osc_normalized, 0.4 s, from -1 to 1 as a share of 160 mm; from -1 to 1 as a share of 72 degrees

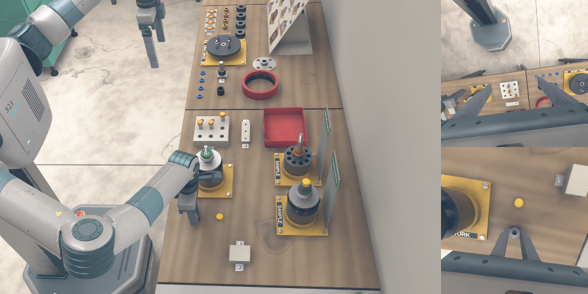R 598 -156 14, 0 0 -100, 0 -100 0, 29. L 475 263 338, 0 0 -100, 0 100 0, 128. Base. Camera 783 -798 1094, -8 65 -76, 100 5 -6

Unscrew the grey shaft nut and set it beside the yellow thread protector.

[0.004, 0.001, -0.002, 0.000, 0.000, 0.000, 0.28, 0.000, 0.000, 0.000, 0.000, 0.000, 0.000, -1.00, 0.000, 0.000, 0.000]
